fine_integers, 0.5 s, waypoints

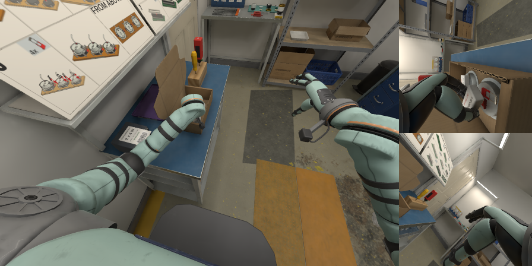R 528 -153 265, 60 21 -77, 72 26 64, 81, tips 13 -10 103, 18 89 104, 3 90 105. L 582 207 63, 15 54 -83, -96 28 1, 30, tips 13 -15 105, 18 -56 105, 4 -59 105. Base. Camera 141 21 563, 53 19 -82, 27 -96 -4
52830,-15255,26524,15168,21510,7779,8060,1273,-1038,10330,1778,8912,10423,345,8962,10523,58156,20704,6337,-15702,21018,4911,2986,1286,-1498,10461,1775,-5621,10534,415,-5867,10503,0,0,0

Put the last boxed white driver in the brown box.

52779,-15214,26559,15154,21514,7762,8060,1259,-1023,10334,1785,8896,10429,337,8945,10527,58289,20890,4231,-15679,21071,4824,1527,1386,-2598,10261,1675,-4821,10334,415,-5467,10403,1,9,0
